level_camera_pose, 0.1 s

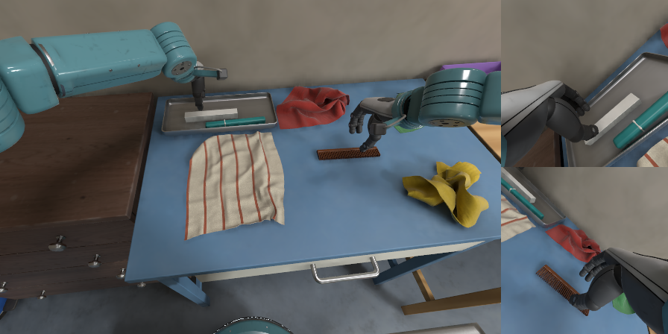R 257 407 378, -1 100 2, -10 -2 99, 40, tips 15 19 125, 21 74 125, 4 74 125. L -136 408 518, -1 100 3, 10 3 -99, 32, tips 15 -23 124, 21 -70 126, 4 -70 125. Base. Head -6 54. Camera 1260, 0 81 58, 100 0 0
R564602345499600502490498599040t500500500i500500500m500500500 L466602380499600503510503401032t500500500i500500500m500500500 B500500500 E500500

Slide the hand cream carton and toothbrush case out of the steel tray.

Rt500499499 L466603380499600503510503401032
